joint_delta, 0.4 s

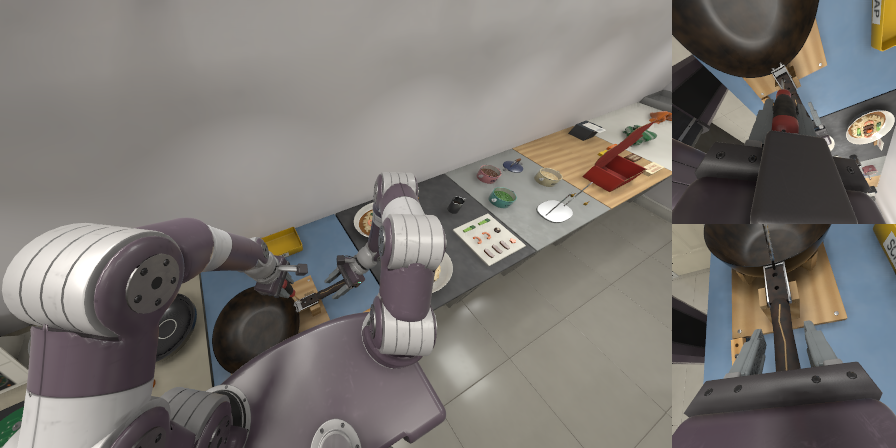R joints 27 39 52 93 65 45 -4, 301 -150 107, -2 73 -68, 100 1 -1, 55. L joints -32 1 40 112 22 23 65, 303 -4 258, 0 -17 -98, 80 -60 10, 31. Torso joints 883. Base. Camera 10 -32 892, 56 -25 -79, -41 -91 0

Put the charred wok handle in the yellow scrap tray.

R499498501500503500498445 L500501501499501499499491
